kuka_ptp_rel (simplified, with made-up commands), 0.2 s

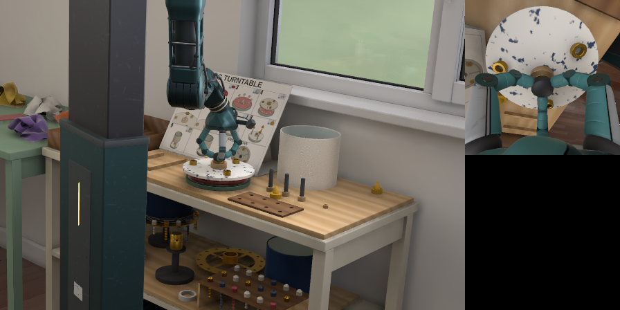R joints -48 7 86 -30 -66 -128, 376 252 863, -1 0 -100, -100 -2 1, 30, tips 0 -23 135, 20 12 135, -20 12 136. Torso joints 818. Base. Camera -869 -1530 1449, 57 78 -25, 82 -57 6

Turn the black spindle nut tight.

PTP_REL {A1 -2.06, A2 4.52, A3 -6.06, A4 -6.46, A5 -14.03, A6 22.48}
GRIP(15.4)
SET_thumb({thumb_x 0.0, thumb_y 1.3, thumb_z -0.6})
SET_index({index_x -1.6, index_y -1.1, index_z -0.9})
SET_middle({middle_x 1.5, middle_y -0.5, middle_z -1.4})
